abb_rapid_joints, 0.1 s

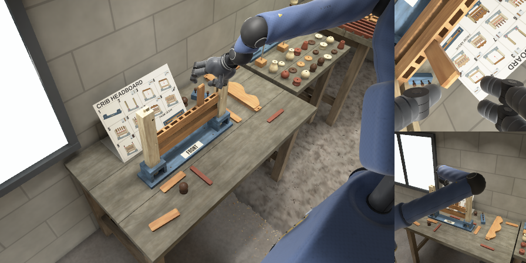R joints 121 44 -111 123 -66 -18 118, 807 -173 1094, 62 8 -78, 50 73 47, 44, tips 0 -34 177, 15 33 178, -15 32 178. Torso joints 638. Base. Camera 8 436 1889, 55 -40 -74, -58 -81 1
MoveAbsJ [121.0,43.6,-111.0,122.5,-65.6,-17.9,118.3], vmax, fine, tool0;
g_MoveTo 43.8;
Set_thumb [0.0,-33.9,176.9];
Set_index [15.2,32.7,178.4];
Set_middle [-15.2,32.0,177.5];
Set_torso [637.5];
Set_base [0.0,0.0,0.0];

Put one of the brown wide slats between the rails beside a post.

MoveAbsJ [120.6,41.3,-110.2,115.7,-68.0,-5.3,125.1], vmax, fine, tool0;
g_MoveTo 43.5;
Set_thumb [0.0,-33.9,177.0];
Set_index [15.2,32.6,178.5];
Set_middle [-15.2,31.5,177.5];
